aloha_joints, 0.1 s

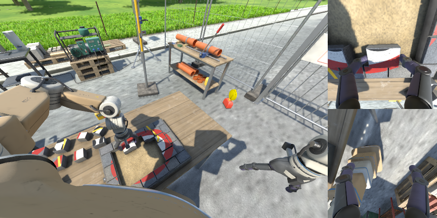R joints 107 46 -118 127 -70 0 -94, 307 -297 1006, 0 0 -100, -14 -99 0, 126, tips 0 -74 146, 0 74 147. L joints 74 51 -109 111 -63 -22 110, 288 321 864, 0 0 -100, -80 60 0, 70, tips 0 47 146, 0 -40 147. Torso joints 614. Base. Camera 91 28 1484, 64 24 -73, 35 -94 0
[1.284, 0.882, -1.907, 1.945, -1.095, -0.375, 1.927, 0.56, 0.000, 0.047, 0.146, 0.000, -0.040, 0.147, 1.876, 0.807, -2.068, 2.211, -1.225, 0.002, -1.648, 1.00, 0.000, -0.074, 0.146, 0.000, 0.074, 0.147, 0.614, 0.000, 0.000, 0.000]

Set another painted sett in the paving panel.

[1.274, 0.880, -1.908, 1.935, -1.083, -0.380, 1.915, 0.44, 0.000, 0.032, 0.145, 0.000, -0.018, 0.143, 1.876, 0.807, -2.068, 2.211, -1.225, 0.002, -1.648, 1.00, 0.000, -0.074, 0.146, 0.000, 0.074, 0.147, 0.615, 0.000, 0.000, 0.000]
